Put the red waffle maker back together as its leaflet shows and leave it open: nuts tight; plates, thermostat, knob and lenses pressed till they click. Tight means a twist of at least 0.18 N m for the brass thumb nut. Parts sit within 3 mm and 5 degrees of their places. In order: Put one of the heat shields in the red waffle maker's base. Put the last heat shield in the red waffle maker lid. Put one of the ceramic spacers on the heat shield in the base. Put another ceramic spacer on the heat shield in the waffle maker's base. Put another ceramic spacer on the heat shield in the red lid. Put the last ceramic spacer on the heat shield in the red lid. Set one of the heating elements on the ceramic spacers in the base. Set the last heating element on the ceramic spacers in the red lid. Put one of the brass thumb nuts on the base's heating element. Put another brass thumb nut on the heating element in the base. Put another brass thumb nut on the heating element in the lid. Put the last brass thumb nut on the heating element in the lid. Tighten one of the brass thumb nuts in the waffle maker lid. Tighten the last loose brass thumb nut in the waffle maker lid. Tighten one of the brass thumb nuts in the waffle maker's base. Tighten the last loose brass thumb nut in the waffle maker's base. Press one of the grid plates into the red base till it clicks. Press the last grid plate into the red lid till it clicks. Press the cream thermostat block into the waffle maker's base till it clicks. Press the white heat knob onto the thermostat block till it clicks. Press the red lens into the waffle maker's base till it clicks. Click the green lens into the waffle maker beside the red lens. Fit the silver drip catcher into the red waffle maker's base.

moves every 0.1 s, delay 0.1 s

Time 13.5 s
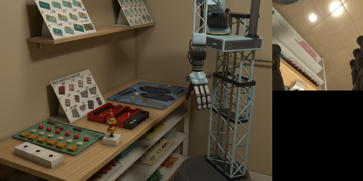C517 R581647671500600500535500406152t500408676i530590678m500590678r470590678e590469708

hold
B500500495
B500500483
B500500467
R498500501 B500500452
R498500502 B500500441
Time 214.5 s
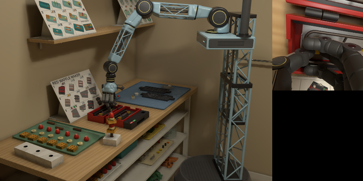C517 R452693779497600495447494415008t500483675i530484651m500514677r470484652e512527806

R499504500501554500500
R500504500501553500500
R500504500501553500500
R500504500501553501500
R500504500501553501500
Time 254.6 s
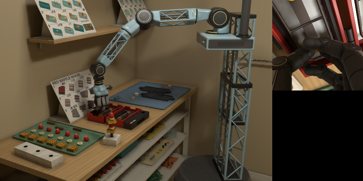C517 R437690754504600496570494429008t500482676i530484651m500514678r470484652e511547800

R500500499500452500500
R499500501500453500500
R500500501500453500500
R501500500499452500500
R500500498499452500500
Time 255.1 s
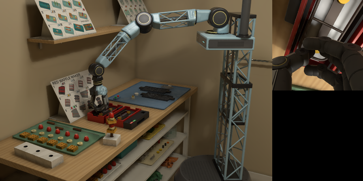C517 R437690754506600500600494506008t500482676i530484651m500514678r470484652e511552801

R500500500500458500500
R500500499500475500500
hold
hold
hold
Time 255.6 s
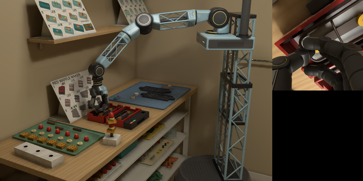C517 R437690753506600503590494544008t500482676i530484651m500514678r470484652e511553801

R501504500
R501508499
R501510499500503500500
R500507500500507501500
R500505500500517500500e501504500
R500505500500527500500e500504500
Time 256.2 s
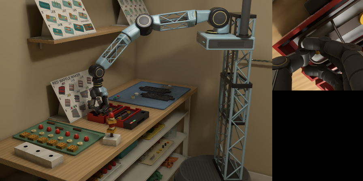C517 R437692753505600502592494538008t500483676i530484651m500514678r470484652e511555800

R500505500500537500500e500501501
R501505500501544500500
R501505500500548500500
R500505500500549500500
R500505500500548500500
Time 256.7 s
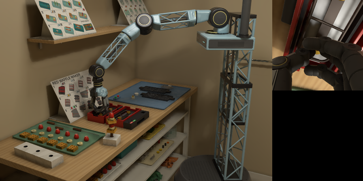C517 R437692753506600498595494468008t500484676i530484651m500515678r470484652e511552800

R500505500500547500500
R500505500500547500500
R500505500500547500500
R500505500500546500500
R500505500500547500500
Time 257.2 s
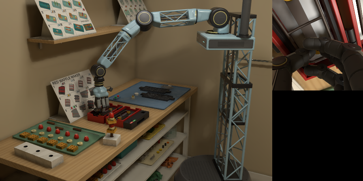C517 R437693753502600494541494409008t500484676i530484651m500515678r470484652e511546797

R500505500500548500500
R501505500501548499500
R500505500501548499500
R501505500500549500500
R501505501500549500500
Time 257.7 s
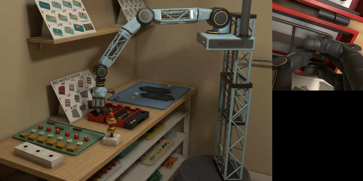C517 R437693753498600494460494409008t500483676i530484651m500514678r470484652e512540788

R501505501500549500500
R500505500501550500500
R500505500501550500500e505499475
R500505500501551500500
R500505501500551500500
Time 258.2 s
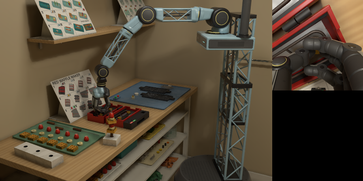C517 R437693753494600498404494472008t500483676i530484651m500514678r470484652e514537776

R500505501501551500500
R500505500501551500500
R500505500501551501500
R500505500500551501500
R500505500500550500500
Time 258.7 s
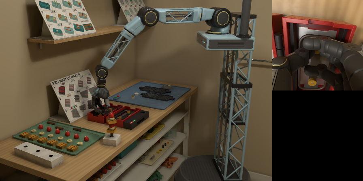C517 R437693753495600503418494557008t500483676i530484651m500514678r470484652e517539763

R500505500501550500500
R500505500501551500500
R500505500501551500500
R499506500501551500500
R499506501501551500500
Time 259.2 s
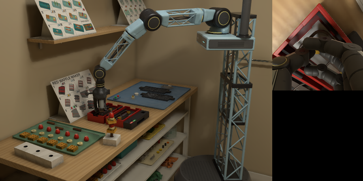C517 R437693753500600506492494600008t500483676i530484651m500515678r470484652e521545754

R499505501500551501500
R499506501500551501500
R500506501500551500500
R500506501501551500500
R500506501501551500500
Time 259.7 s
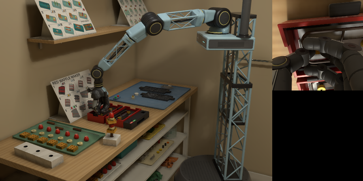C517 R437693753504600504573494569009t500483676i530484651m500515678r470484652e522550751

R501506501500551500500
R501502501500542500500
R501496501500523500500
R500492501
R500493501
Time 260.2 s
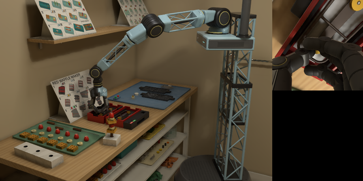C517 R437692753506600501599494511009t500483676i530484651m500514678r470484652e523550749

hold
hold
hold
R500499500500488500500
R500500501500474500500
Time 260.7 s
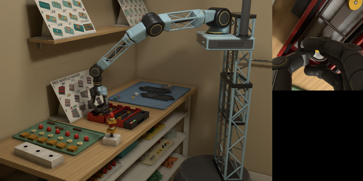C517 R437691753506600501599494512008t500483676i530484651m500514678r470484652e523549749

R500500500500461500500
R500500500500454500500
R500499500500451500500
R501499500500450500500
R500500500500450500500
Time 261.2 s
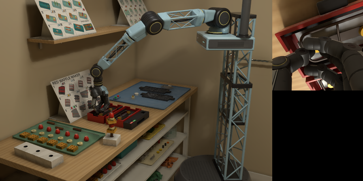C517 R437691753504600505565494576008t500483676i530484651m500514678r470484652e522546751

R500500500500450500500
R501500501500450500500
R501499500500450500500
R501500500500450500500
R500500500500450500500
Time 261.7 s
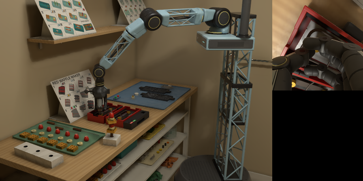C517 R438691753499600506481493598008t500483676i530484651m500514678r470484652e520540756

R500500500500450499500
R501500501499451499500
R500499500499451500500
R500499501499450500500
R500500500500450500500
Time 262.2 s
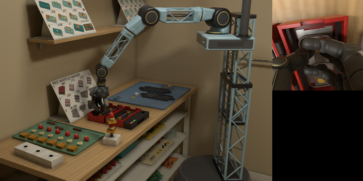C517 R437691753494600503412494547008t500483676i530484651m500514678r470484652e516535767

R500500501500450500500
R500500501500450499500
R500499501499450499500
R500500501499450499500
R500500501499450500500
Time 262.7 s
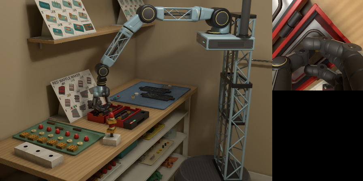C517 R437690753494600498408494461008t500483676i530484651m500514678r470484652e513535781

R500501500499451500500
R500500500499451500500
R500500501500452500500
R499499501500452500500
R500500500500453499500
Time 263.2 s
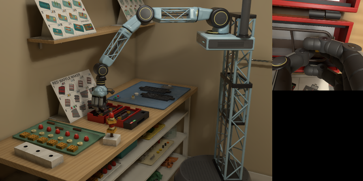C517 R437690753498600495471494404008t500483676i530484651m500514678r470484652e511540793

R500501500499453499500
R500500500499452500500
R501500500499452500500
R500499499500452500500
R499500499500453500500
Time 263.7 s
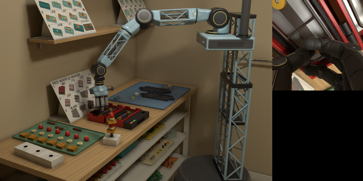C517 R437690753503600495553494415008t500483676i530484651m500514678r470484652e511546800

R500501500500453500500
R500500500499452500500e500516510
R501500499499451500500e502522520
R501501500500450500500e504532527
R500501500500450500500e506536526
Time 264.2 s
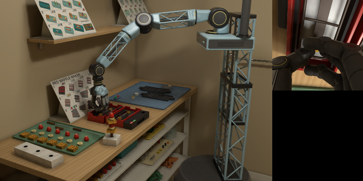C517 R437690753506600499599494485008t500483676i530484651m500514678r470484652e512557807

R500500500500452500500e507537523
R500500499500467500500e506525514
R500500500500485501500
hold
hold
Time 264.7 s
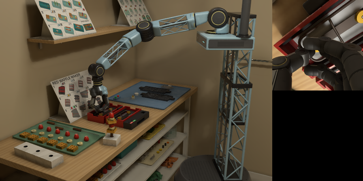C517 R437690753506600503591494541008t500483676i530484651m500514678r470484652e513567813

hold
hold
R500504500
R500508500
R500510500500503500500
R499507500500507500500
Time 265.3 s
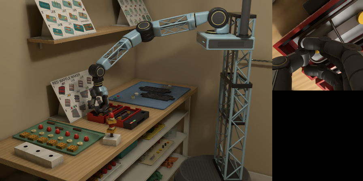C517 R437692753505600503591494540008t500483676i530484651m500514678r470484652e514568812

R500506501500517500500
R500506501500527500500
R501505500500538500500e497490495
R501505500500545500500e494476485
R501505500500549500500e493467477
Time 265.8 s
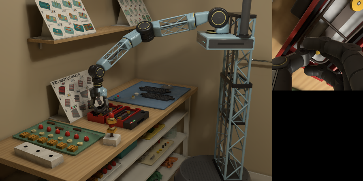C517 R437693753506600500600494497008t500484676i530484651m500515678r470484652e513563810

R500505500500550499500e495468471
R500505501500550499500e497472471
R500505501501549500500e498480477
R500505501501548500500e499487485
R500505501500548500500
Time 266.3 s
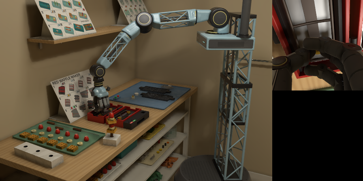C517 R437693753504600495563494423008t500484676i530484651m500515678r470484652e511549799

R500505501500548500500
R500505500500548500500
R500505500500548500500
R500505501501548500500
R500505501501548499500
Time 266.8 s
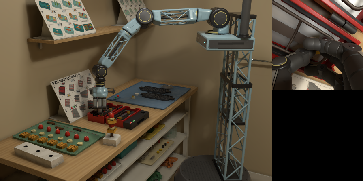C517 R437693753499600494484493401008t500484676i530484651m500515678r470484652e511542792

R500505500500549499500
R500505501500550500500
R501505501501550500500
R501505500501550500500
R501505500501550500500
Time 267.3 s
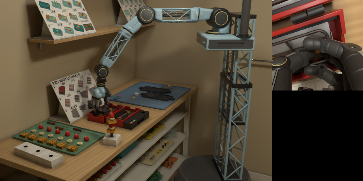C517 R437693753495600497415494448008t500483676i530484651m500514678r470484652e513538780

R501505500500550500500
R500505500500551500500
R500505500501552500500
R500505499501552500500
R500505499501551501500
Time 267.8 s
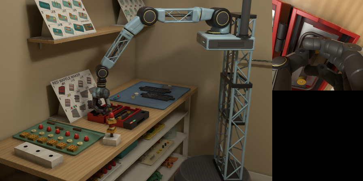C517 R437693753495600502406495533008t500483676i530484651m500514678r470484652e516538766

R500505500501550501500
R499506500500550500500
R499506500500550500500
R499505500501551500500
R499506500501550501500
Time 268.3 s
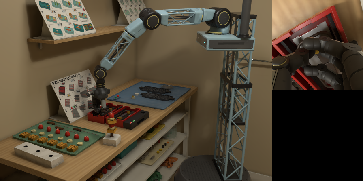C517 R438693753499600505466495594008t500483676i530484651m500514678r470484652e520543756

R499506500501550501500
R499505501501550500500
R499506501500551500500
R499506501500550500500m500499500
R500506501501550500500
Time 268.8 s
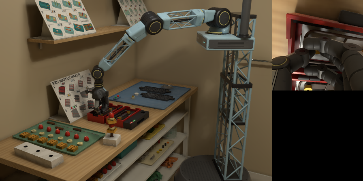C517 R437693753503600505551494586009t500483676i530484651m500515678r470484652e522549752

R500506501501550500500
R500506501500550500500m500498500
R501505502500547500500
R501498502500531500500
R501492501500513500500
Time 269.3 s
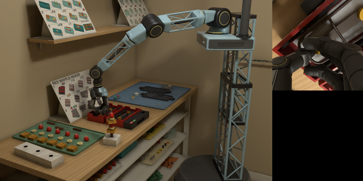C517 R437693753506600501598494520008t500483676i530484651m500515678r470484652e523551750

R500492501500503500500
hold
hold
hold
R500500500500488500500
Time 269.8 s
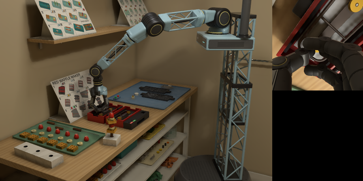C517 R437691753506600501599494515007t500483676i530484651m500513678r470484652e523549749

R500499501500475500500
R500499500500463500500
R500499500500455500500
R500499500500451500500
R500500500500450500500
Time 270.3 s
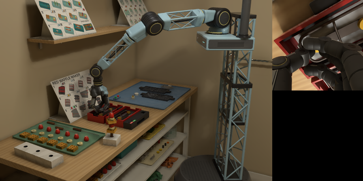C517 R437691753505600504575494565007t500483676i530484651m500513678r470484652e522546751

R500500500500451500500
R501500500500451500500
R501499500500451500500
R500500500500450500500
R500500500500450500500
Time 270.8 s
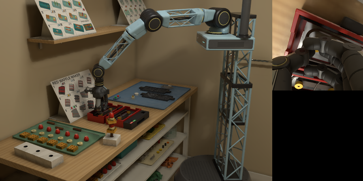C517 R437691753500600506498494600007t500483676i530484651m500513678r470484652e520541755

R500500501500451500500
R500499501499451500500
R501500501499451499500
R500499501500450500500
R500499500500450500500
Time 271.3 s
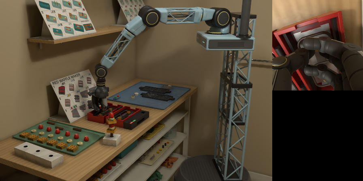C517 R437691753495600504421494561007t500483676i530484651m500513678r470484652e517536764

R501500500499451500500
R500500501499451499500
R500500502500451500500
R500500501500451500500
R501500500499451499500
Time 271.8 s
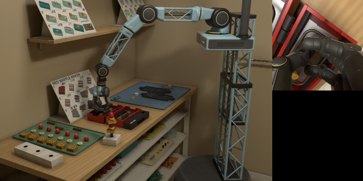C517 R437691753494600499403494478007t500483676i530484651m500513678r470484652e514535777

R500500500499450499500
R500500501499450500500
R500500500499451500500
R499500500500452500500
R499500501500455500500
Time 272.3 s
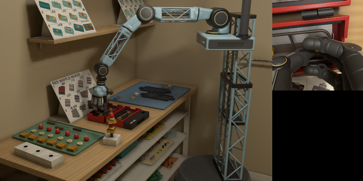C517 R437690753497600495455494411007t500483676i530484651m500513678r470484652e511539791

R500503501500470500500
R501506500499487500500
R500507499
R500506500
R500504500
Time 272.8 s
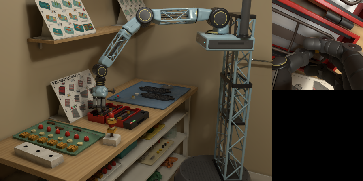C517 R437692753499600494490494401007t500483676i530484651m500513677r470484652e511542794

hold
hold
Rt500521490m500484492
Rt500526486m500483492
hold
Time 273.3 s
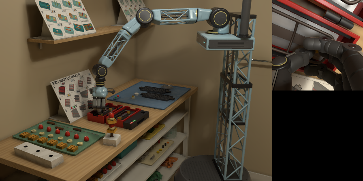C517 R437693754499600494489494401000t500489674i530484651m500507675r470484652e511543794

Rt500519489
hold
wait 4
Rt500493503i500531527m500507504r500531526
R501500499t500492503i500528524m500508504r500528524
R501498499t500492503
